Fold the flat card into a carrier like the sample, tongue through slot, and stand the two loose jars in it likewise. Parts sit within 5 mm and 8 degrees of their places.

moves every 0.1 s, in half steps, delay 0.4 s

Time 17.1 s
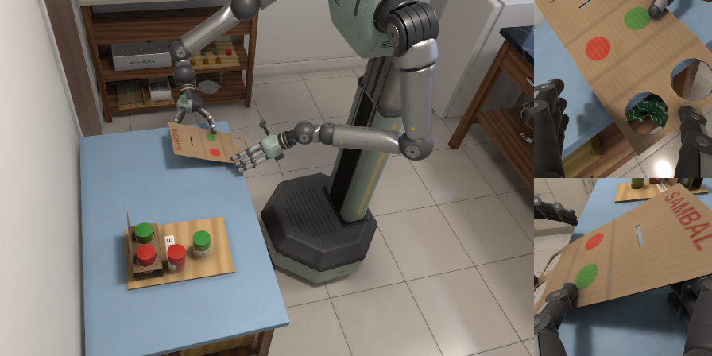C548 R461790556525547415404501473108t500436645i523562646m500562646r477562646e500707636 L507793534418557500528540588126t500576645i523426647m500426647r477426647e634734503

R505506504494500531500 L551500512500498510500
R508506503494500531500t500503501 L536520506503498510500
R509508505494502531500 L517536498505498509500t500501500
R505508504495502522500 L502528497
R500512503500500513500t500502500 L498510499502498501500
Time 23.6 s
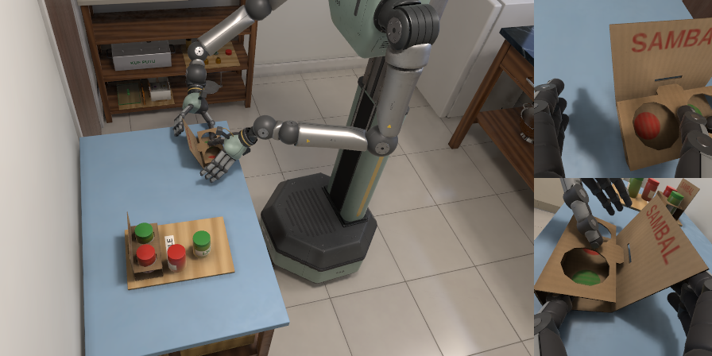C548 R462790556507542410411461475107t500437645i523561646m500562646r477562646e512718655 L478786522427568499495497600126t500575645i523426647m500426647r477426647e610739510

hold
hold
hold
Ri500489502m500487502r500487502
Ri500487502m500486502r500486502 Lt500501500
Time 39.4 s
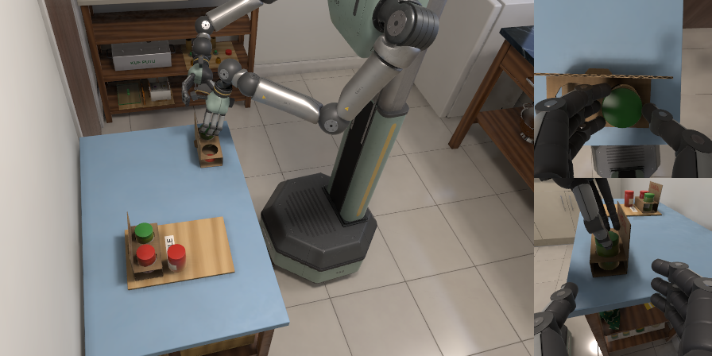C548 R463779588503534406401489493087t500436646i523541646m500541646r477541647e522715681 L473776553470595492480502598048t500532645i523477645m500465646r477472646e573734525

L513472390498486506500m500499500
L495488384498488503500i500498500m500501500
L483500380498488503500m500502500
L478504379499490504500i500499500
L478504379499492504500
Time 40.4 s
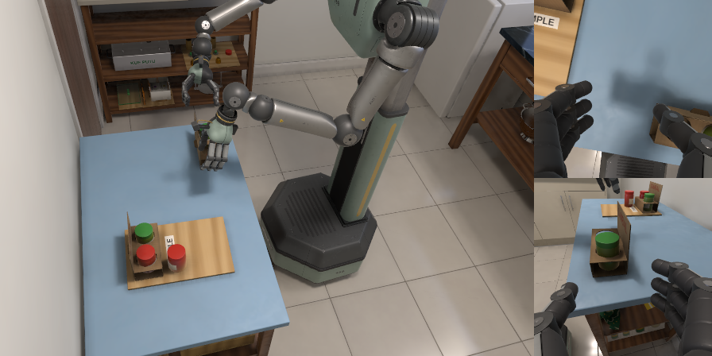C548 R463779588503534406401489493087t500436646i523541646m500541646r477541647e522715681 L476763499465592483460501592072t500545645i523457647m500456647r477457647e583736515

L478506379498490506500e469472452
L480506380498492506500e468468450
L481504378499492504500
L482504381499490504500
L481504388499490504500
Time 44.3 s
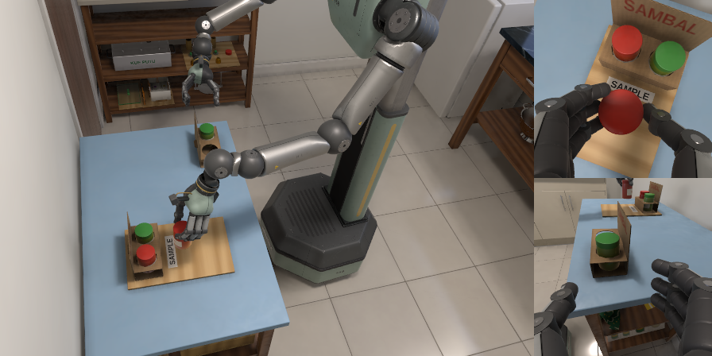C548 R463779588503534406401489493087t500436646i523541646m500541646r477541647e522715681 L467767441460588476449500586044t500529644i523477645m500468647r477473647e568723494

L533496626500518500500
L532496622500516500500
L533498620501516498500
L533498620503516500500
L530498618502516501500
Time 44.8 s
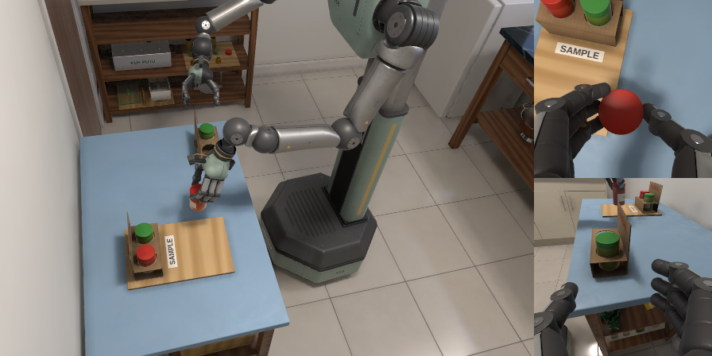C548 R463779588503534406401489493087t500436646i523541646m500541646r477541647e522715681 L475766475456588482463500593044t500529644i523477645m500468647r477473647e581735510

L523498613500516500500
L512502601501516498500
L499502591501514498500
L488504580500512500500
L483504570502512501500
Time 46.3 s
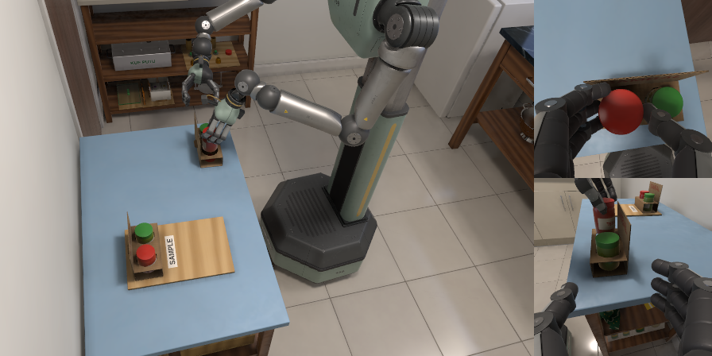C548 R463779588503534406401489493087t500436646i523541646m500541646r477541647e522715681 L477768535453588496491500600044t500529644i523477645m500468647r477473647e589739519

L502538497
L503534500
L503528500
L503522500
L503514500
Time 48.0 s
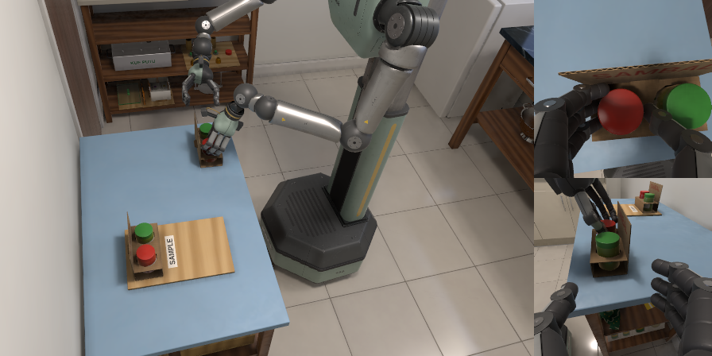C548 R463779588503534406401489493087t500436646i523541646m500541646r477541647e522715681 L477781535453588494491502600047t500531645i523476645m500466647r477471646e589737511

L538440494i500492501m500499500r500496500
L550438488i500497500
L559436483m500502500
L559440483m500502500
L554446484m500502500
L540458488
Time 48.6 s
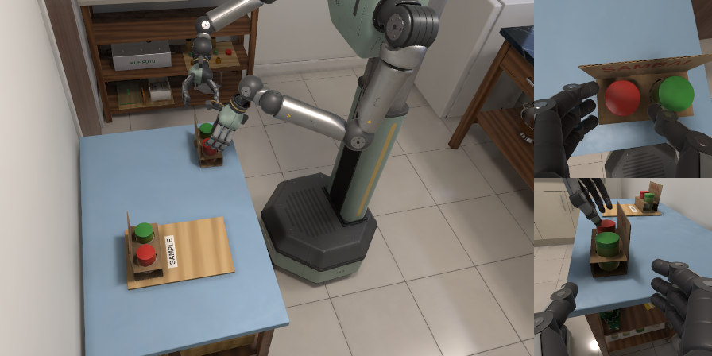C548 R463779588503534406401489493087t500436646i523541646m500541646r477541647e522715681 L482772535453588494491502600060t500538645i523464646m500460647r477463647e593739515

L527472491
L514486496
hold
hold
hold
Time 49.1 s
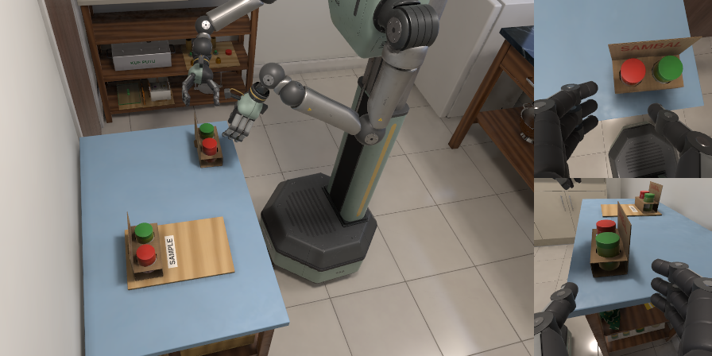C548 R463779588503534406401489493087t500436646i523541646m500541646r477541647e522715681 L496757531453588495491502600059t500539645i523463646m500462647r477463647e604741524

hold
hold
hold
hold
hold
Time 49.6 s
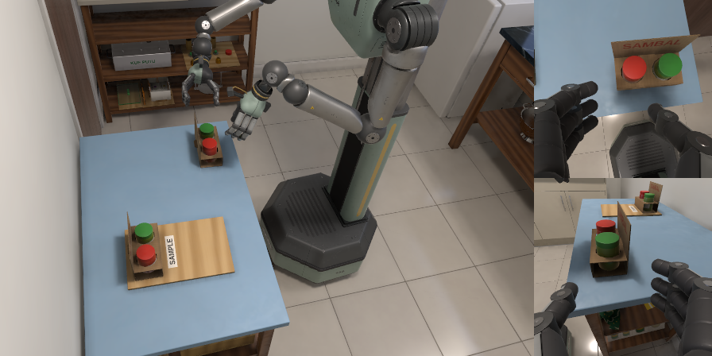C548 R463779588503534406401489493087t500436646i523541646m500541646r477541647e522715681 L497755531454589494491502600058t500539645i523463646m500463647r477463647e604741525

hold
hold
hold
hold
hold
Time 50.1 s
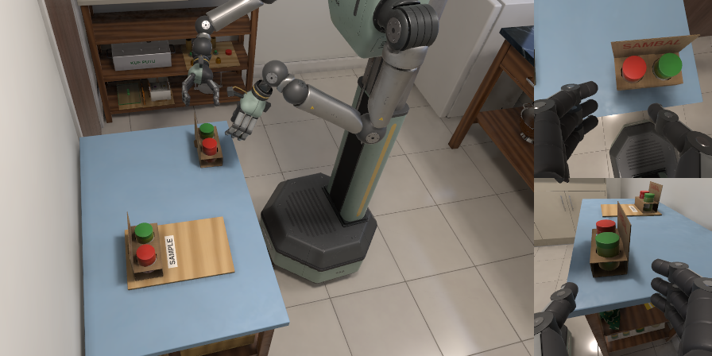C548 R463779588503534406401489493087t500436646i523541646m500541646r477541647e522715681 L497755531454589494491502600058t500539645i523463646m500463647r477463647e604741525

done
